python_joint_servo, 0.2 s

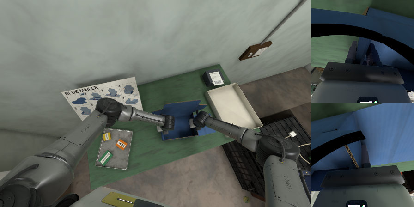R joints 54 32 -108 77 62 -50 40, 444 -213 19, -1 0 -100, 36 -93 -1, 2. L joints 50 8 -107 77 54 -72 104, 366 -3 36, -5 14 -99, 35 -92 -14, 28. Torso joints 540. Base. Head 13 69. Camera 215 12 884, 35 8 -93, 23 -97 0
right.servo_j([0.940, 0.555, -1.888, 1.340, 1.086, -0.866, 0.690])
right.gripper.move(0.002)
left.servo_j([0.869, 0.134, -1.870, 1.336, 0.946, -1.249, 1.823])
left.gripper.move(0.028)
torso.move(0.540)
base.move(0.000, 0.000, 0.000)
head.move(0.230, 1.200)

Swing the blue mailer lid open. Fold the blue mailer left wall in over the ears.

right.servo_j([0.937, 0.555, -1.890, 1.343, 1.070, -0.862, 0.703])
right.gripper.move(0.000)
left.servo_j([0.864, 0.099, -1.891, 1.270, 0.994, -1.329, 1.798])
left.gripper.move(0.017)
